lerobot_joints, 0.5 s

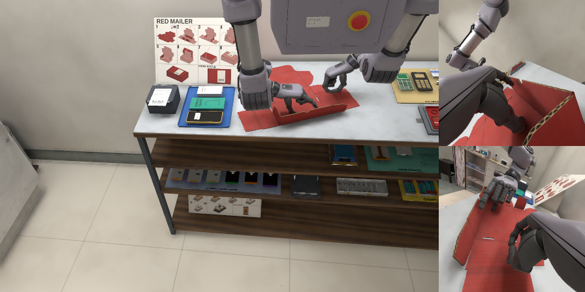R joints 11 -5 72 39 -94 -83, 377 -106 41, -25 11 -96, 5 99 10, 0, tips 15 40 108, 21 50 109, 5 44 69, -12 41 61, -27 39 55. L joints -10 -7 86 61 -84 -103, 276 10 37, 0 -51 -86, 1 86 -51, 48, tips 17 -7 124, 25 -97 126, 5 -43 75, -11 -40 66, -27 -38 60. Torso joints 673. Base. Camera -864 128 987, 69 15 -71, 12 -99 -9
{"right_j1.pos": 10.9, "right_j2.pos": -4.6, "right_j3.pos": 72.0, "right_j4.pos": 39.4, "right_j5.pos": -93.6, "right_j6.pos": -82.7, "right_grip.pos": 0, "right_thumb_x.pos": 14.9, "right_thumb_y.pos": 39.7, "right_thumb_z.pos": 108.1, "right_index_x.pos": 21.1, "right_index_y.pos": 50.0, "right_index_z.pos": 109.2, "right_middle_x.pos": 5.0, "right_middle_y.pos": 43.5, "right_middle_z.pos": 68.6, "right_ring_x.pos": -11.5, "right_ring_y.pos": 41.1, "right_ring_z.pos": 60.5, "right_little_x.pos": -27.3, "right_little_y.pos": 38.5, "right_little_z.pos": 55.4, "left_j1.pos": -9.9, "left_j2.pos": -6.8, "left_j3.pos": 85.6, "left_j4.pos": 61.4, "left_j5.pos": -84.1, "left_j6.pos": -103.4, "left_grip.pos": 50, "left_thumb_x.pos": 16.6, "left_thumb_y.pos": -7.0, "left_thumb_z.pos": 123.9, "left_index_x.pos": 25.1, "left_index_y.pos": -97.4, "left_index_z.pos": 125.7, "left_middle_x.pos": 5.0, "left_middle_y.pos": -43.5, "left_middle_z.pos": 74.8, "left_ring_x.pos": -11.3, "left_ring_y.pos": -39.6, "left_ring_z.pos": 66.1, "left_little_x.pos": -27.1, "left_little_y.pos": -37.9, "left_little_z.pos": 60.0, "t1.pos": 672.9, "forward.pos": 0.0, "left.pos": 0.0, "turn_left.pos": 0.0}

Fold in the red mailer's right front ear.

{"right_j1.pos": 17.5, "right_j2.pos": -2.5, "right_j3.pos": 63.3, "right_j4.pos": 45.5, "right_j5.pos": -85.6, "right_j6.pos": -91.6, "right_grip.pos": 29, "right_thumb_x.pos": 14.9, "right_thumb_y.pos": 17.0, "right_thumb_z.pos": 109.2, "right_index_x.pos": 23.6, "right_index_y.pos": 76.7, "right_index_z.pos": 109.4, "right_middle_x.pos": 5.0, "right_middle_y.pos": 43.5, "right_middle_z.pos": 74.0, "right_ring_x.pos": -11.5, "right_ring_y.pos": 40.2, "right_ring_z.pos": 65.7, "right_little_x.pos": -27.3, "right_little_y.pos": 37.5, "right_little_z.pos": 59.4, "left_j1.pos": -9.6, "left_j2.pos": -6.7, "left_j3.pos": 84.8, "left_j4.pos": 61.5, "left_j5.pos": -83.9, "left_j6.pos": -103.8, "left_grip.pos": 74, "left_thumb_x.pos": 18.7, "left_thumb_y.pos": 15.9, "left_thumb_z.pos": 120.0, "left_index_x.pos": 25.3, "left_index_y.pos": -97.9, "left_index_z.pos": 126.1, "left_middle_x.pos": 5.0, "left_middle_y.pos": -43.0, "left_middle_z.pos": 74.5, "left_ring_x.pos": -11.3, "left_ring_y.pos": -40.2, "left_ring_z.pos": 65.4, "left_little_x.pos": -26.8, "left_little_y.pos": -37.5, "left_little_z.pos": 59.5, "t1.pos": 672.4, "forward.pos": 0.1, "left.pos": 0.2, "turn_left.pos": 0.0}
